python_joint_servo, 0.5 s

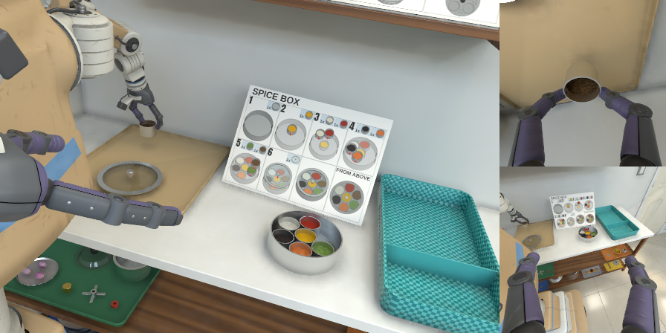R joints 87 38 -37 142 -68 8 -138, 278 -28 457, 18 86 -47, 96 -25 -8, 126, tips 0 -74 146, 0 74 147. L joints 89 138 -119 68 -41 8 14, -146 783 89, 7 34 -94, -98 20 0, 46, tips 0 31 146, 0 -31 146. Torso joints 594. Base. Camera 473 -286 659, -21 84 -50, 94 31 12
right.servo_j([1.522, 0.670, -0.642, 2.475, -1.195, 0.140, -2.410])
right.gripper.move(0.126)
right.move_thumb(0.000, -0.074, 0.146)
right.move_index(0.000, 0.074, 0.147)
left.servo_j([1.545, 2.415, -2.084, 1.179, -0.722, 0.141, 0.248])
left.gripper.move(0.046)
left.move_thumb(0.000, 0.031, 0.146)
left.move_index(0.000, -0.031, 0.146)
torso.move(0.594)
base.move(0.000, 0.000, 0.000)

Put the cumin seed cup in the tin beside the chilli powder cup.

right.servo_j([1.523, 0.668, -0.643, 2.475, -1.195, 0.139, -2.409])
left.servo_j([1.420, 2.444, -1.900, 1.622, -0.805, -0.047, 0.414])
left.gripper.move(0.031)
left.move_thumb(0.000, 0.023, 0.144)
left.move_index(0.000, -0.018, 0.143)
